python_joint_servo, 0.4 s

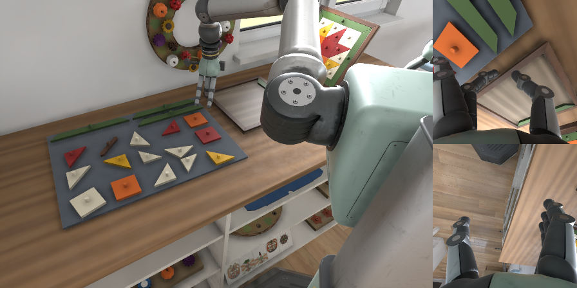R joints 144 31 -115 120 -73 42 113, 424 -139 247, -1 -1 -100, 47 88 -1, 126, tips 0 -75 145, 23 74 147, 0 74 147, -23 74 147. L joints 111 -2 110 89 72 21 3, 511 506 74, 0 -1 -100, 100 -2 0, 23, tips 0 21 145, 23 -97 134, 0 -19 147, -23 -97 134. Torso joints 674. Base. Camera -397 280 646, 73 16 -67, 24 -97 3
right.servo_j([2.511, 0.542, -2.011, 2.086, -1.266, 0.732, 1.967])
right.gripper.move(0.126)
right.move_thumb(0.000, -0.075, 0.145)
right.move_index(0.023, 0.074, 0.147)
right.move_middle(0.000, 0.074, 0.147)
right.move_ring(-0.023, 0.074, 0.147)
left.servo_j([1.941, -0.039, 1.926, 1.555, 1.252, 0.367, 0.046])
left.gripper.move(0.023)
left.move_thumb(0.000, 0.021, 0.145)
left.move_index(0.023, -0.097, 0.134)
left.move_middle(0.000, -0.019, 0.147)
left.move_ring(-0.023, -0.097, 0.134)
torso.move(0.674)
base.move(0.000, 0.000, 0.000)

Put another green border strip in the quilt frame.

right.servo_j([2.512, 0.540, -2.011, 2.083, -1.267, 0.734, 1.965])
left.servo_j([1.982, 0.203, 1.886, 1.531, 1.200, 0.405, -0.192])
left.move_index(0.023, -0.102, 0.130)
left.move_ring(-0.023, -0.102, 0.130)
torso.move(0.673)
